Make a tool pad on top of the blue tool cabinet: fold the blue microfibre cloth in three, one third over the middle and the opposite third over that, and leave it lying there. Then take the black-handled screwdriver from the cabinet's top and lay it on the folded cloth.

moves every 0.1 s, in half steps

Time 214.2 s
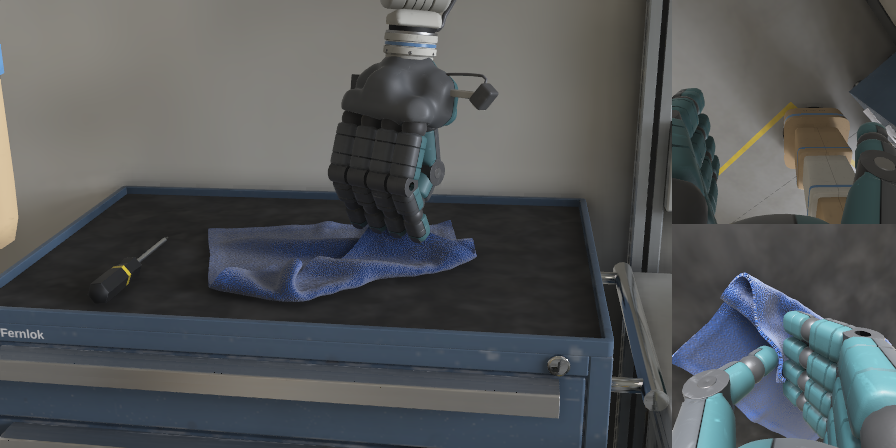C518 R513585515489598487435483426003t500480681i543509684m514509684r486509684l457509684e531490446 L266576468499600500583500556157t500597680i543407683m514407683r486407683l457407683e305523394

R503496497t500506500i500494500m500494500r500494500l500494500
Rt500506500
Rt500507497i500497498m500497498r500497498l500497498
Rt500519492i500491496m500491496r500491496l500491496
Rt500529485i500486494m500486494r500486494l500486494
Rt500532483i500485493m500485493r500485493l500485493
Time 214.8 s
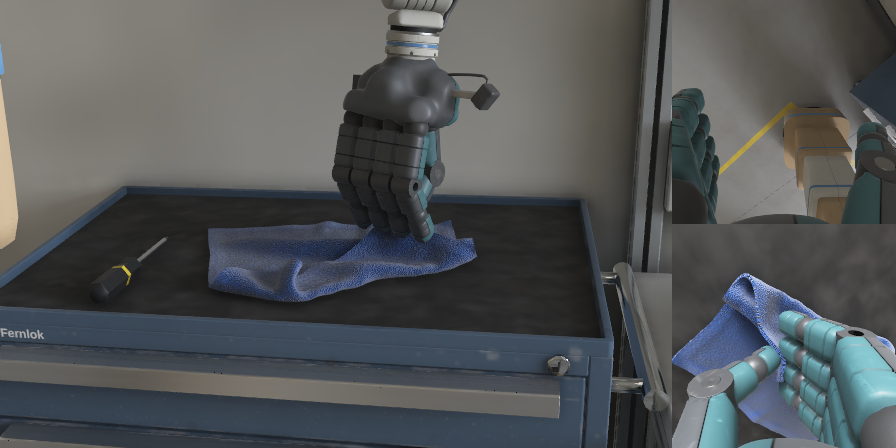C518 R513585515489598487435483426000t500483681i543505684m514505684r486505684l457505684e531490446 L266576468499600500583500556157t500597680i543407683m514407683r486407683l457407683e305523394

R499494496
R499486496
R499480496
R499476496
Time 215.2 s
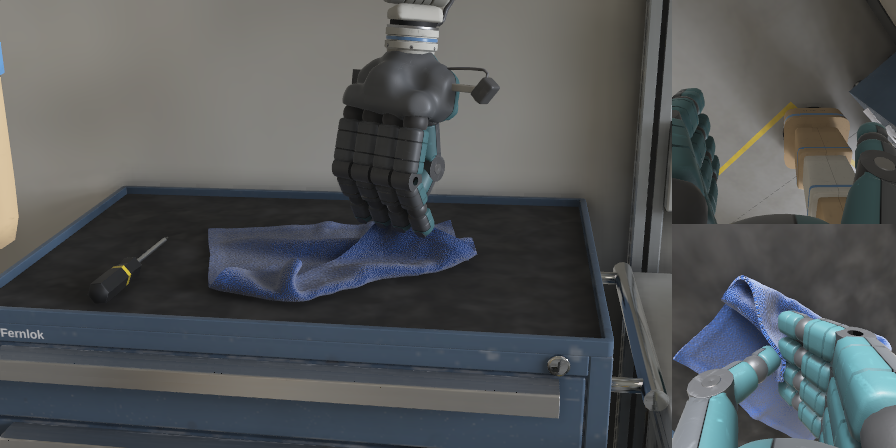C518 R513584515489598487435483426000t500483681i543504684m514505684r486505684l457504684e531488446 L266576468499600500583500556157t500597680i543407683m514407683r486407683l457407683e305523394

R499476496
R499476496
R499478496
hold
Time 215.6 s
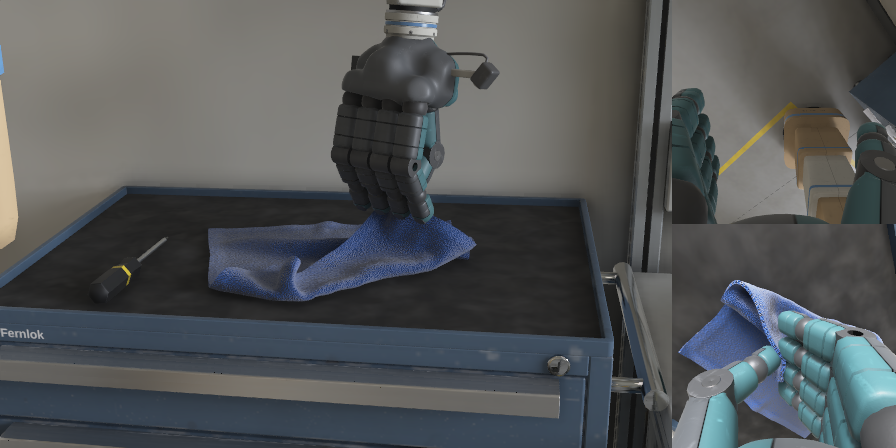C518 R513580515489599487435483426000t500483681i543504684m514505684r486505684l457504684e532483446 L266576468499600500583500556157t500597680i543407683m514407683r486407683l457407683e305523394

R499492496
hold
hold
R511486481501500496500
R523476465501500492500
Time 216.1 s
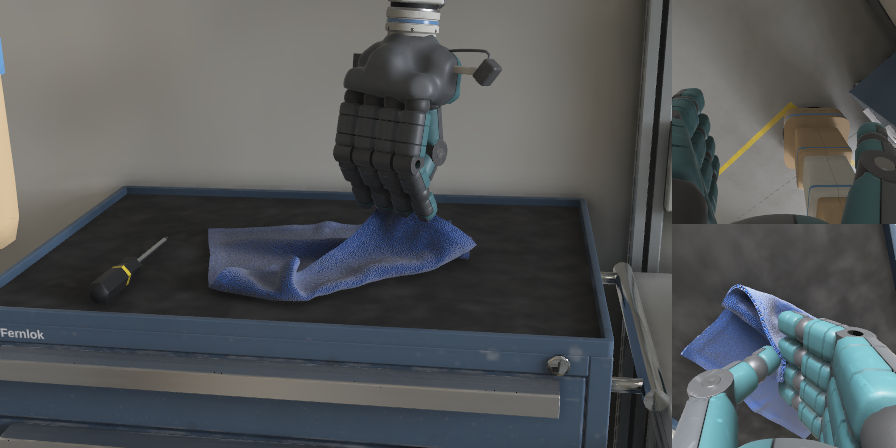C518 R515578513491599487435484426000t500483681i543504684m514504684r486505684l457504684e533480446 L266576468499600500583500556157t500597680i543407683m514407683r486407683l457407683e305523394

R530472457499498491500
R528472455497498490500
R525476458490498492500
R524480460484500492500
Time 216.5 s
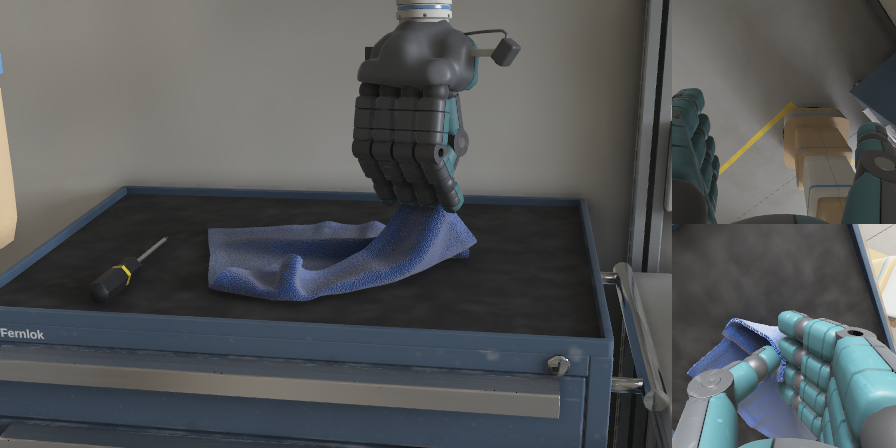C518 R521574505497598482435484426000t500483681i543504684m514504684r486504684l457504684e532464447 L266577468500600500583500556157t500597680i543407683m514407683r486407683l457407683e304523394

R524488460485500495500
R523494457487500495500
R521498457489500496500
R519502456492500497500
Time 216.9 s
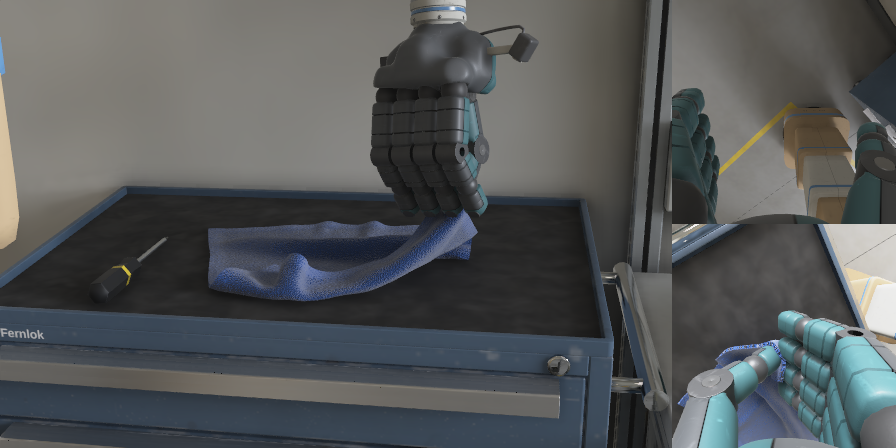C518 R526575497500596473434480428000t500483681i543504684m514504684r486505684l457504684e532464446 L266576468499600500583500556157t500597680i543407683m514407683r486407683l457407683e305523395

R517506457494498500500
R516506461496498501500
R515508463496500501500
R513506469
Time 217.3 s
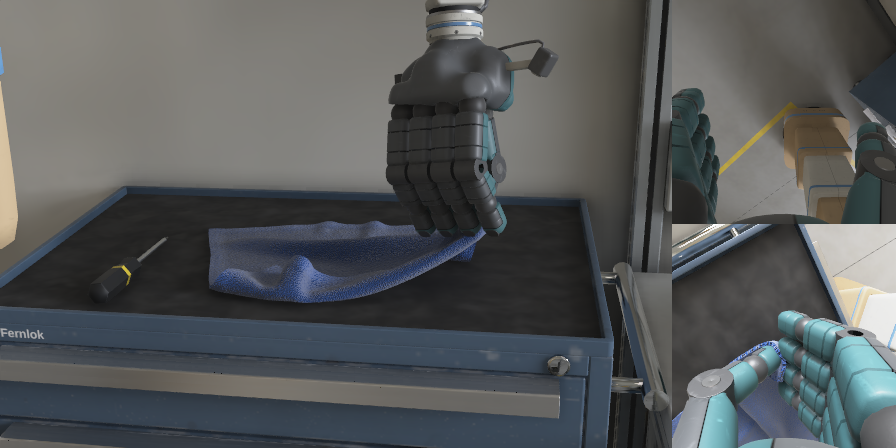C518 R529578490500595469434477428000t500483681i543504684m514505684r486505684l457504684e533463445 L266576468500600500583500556157t500597680i543407683m514407683r486407683l457407683e305523394

R507500479498500499500
hold
hold
hold
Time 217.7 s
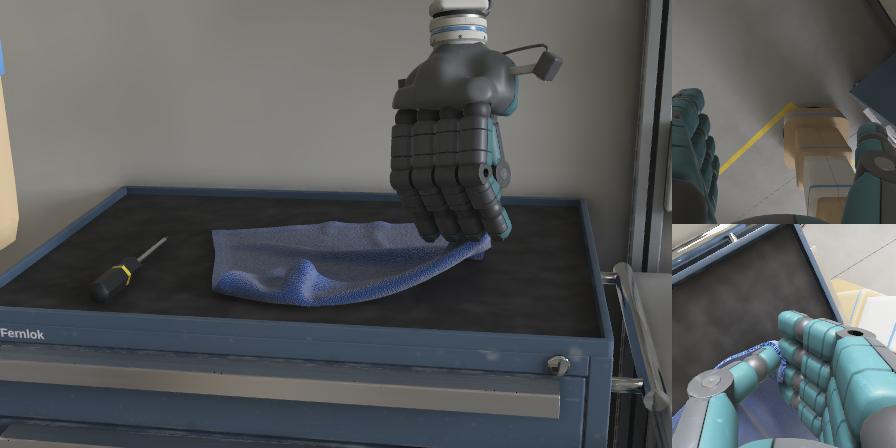C518 R530579489501595468434476428000t500483681i543504684m514505684r486505684l457504684e533464444 L266576468500600500583500556157t500597680i543407683m514407683r486407683l457407683e305523395

hold
hold
R499492489
hold
hold
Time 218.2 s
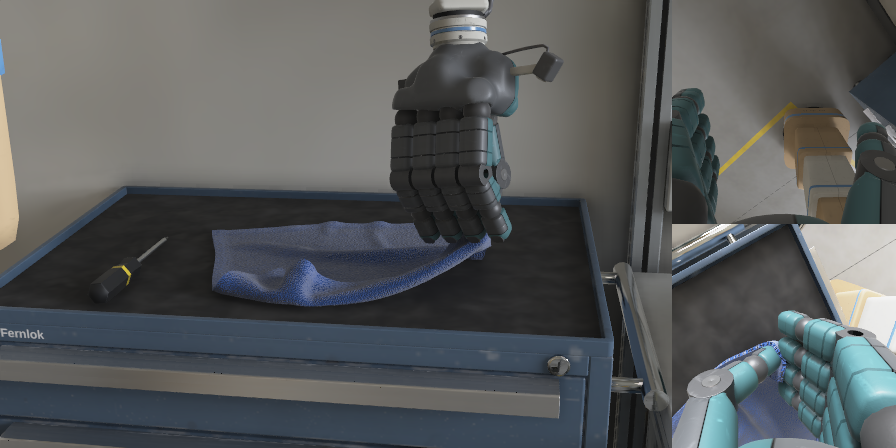C518 R530579488500595468434476428000t500483681i543504684m514504684r486505684l457504684e533462444 L266576468499600500583500556157t500597680i543407683m514407683r486407683l457407683e305523395

hold
hold
R501498484498500499500
R503504472497500501500
R501508466497500501500
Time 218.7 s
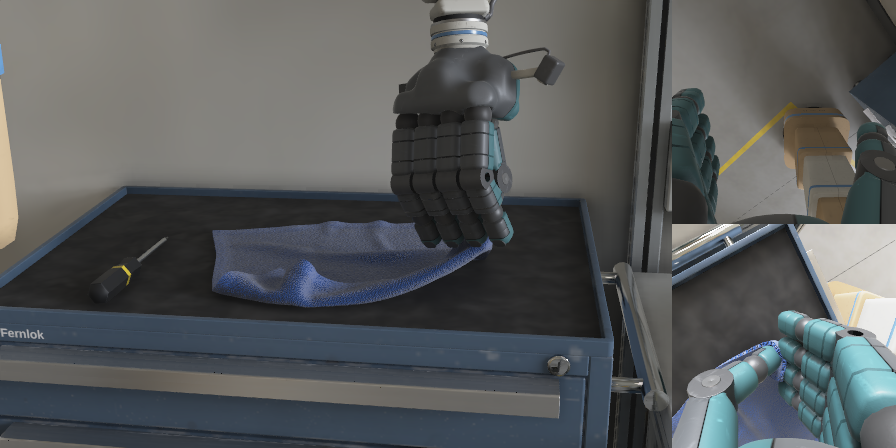C518 R530580486500594467434475429000t500483681i543504684m514505684r486505684l457504684e533463444 L266576468499600500583500556157t500597680i543407683m514407683r486407683l457407683e305523395

R501508466496500501500
R500506468496500501500
R501504473
R502500482498500499500
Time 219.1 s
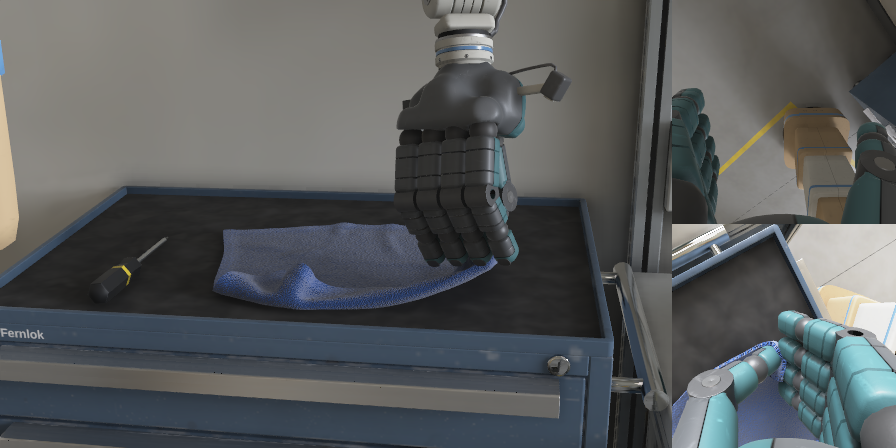C518 R531583481500594465435473429000t500483681i543504684m514505684r486505684l457504684e535465442 L266576468499600500583500556157t500597680i543407683m514407683r486407683l457407683e305523395

hold
hold
hold
hold
hold
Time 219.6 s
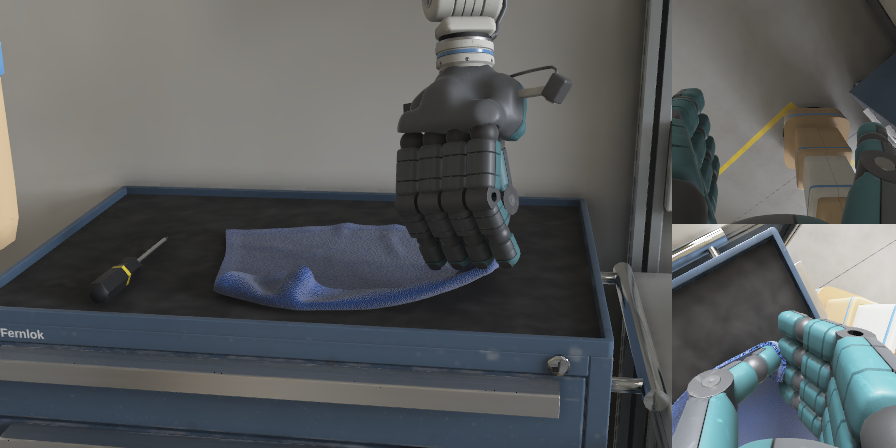C518 R531583480500593464435473430000t500483681i543504684m514505684r486505684l457504684e535466441 L266576468499600500583500556157t500597680i543407683m514407683r486407683l457407683e305523395

R500486506503508499500
R502478520505516498500
R503474528507522498500
R503476533508526496500
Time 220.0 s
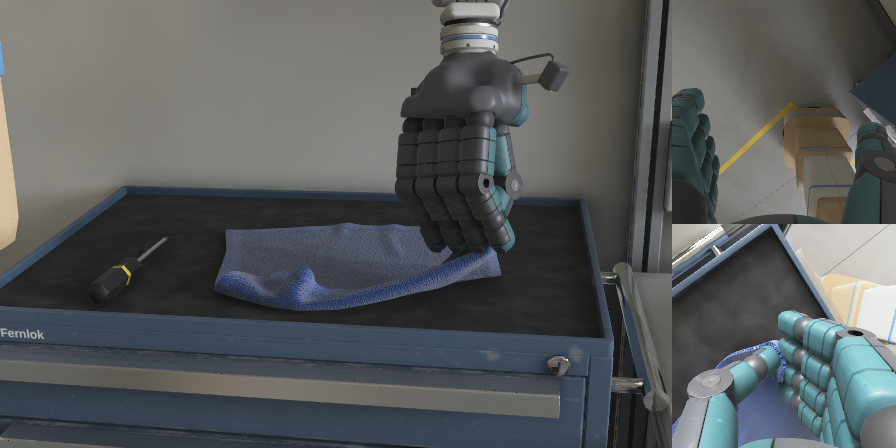C518 R531580485497594467427475436000t500483681i543504684m514504684r486505684l457504684e534463443 L266576468499600500583500556157t500597680i543407683m514407683r486407683l457407683e305523395

R503482533508528494500
R505488529510530495500
R504494527513532494500
R504498527513532492500
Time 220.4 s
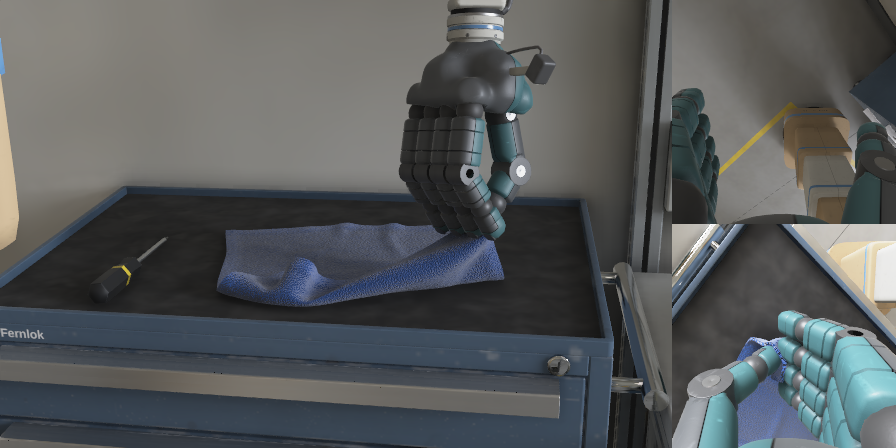C518 R532579493495596474413483453000t500484681i543504684m514504684r486504684l457504684e534464444 L266576468499600500583500556157t500597680i543407683m514407683r486407683l457407683e305523395

R502502524515530493500
R502504524517528493500
R503506522517528493500
R501510522517528493500
